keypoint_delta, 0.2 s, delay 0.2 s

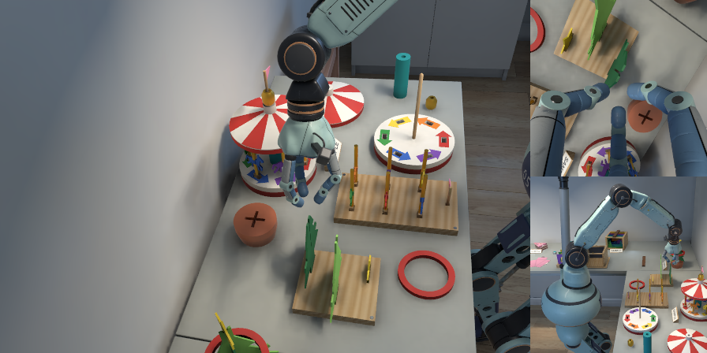R -5 643 585, -7 95 -31, -97 2 25, 24, tips 0 -20 147, 17 10 146, -17 10 146. Base. Camera 832, -9 71 70, 99 12 0

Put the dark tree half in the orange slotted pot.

R499542494504500501495500502t500499500i500501501m500501501
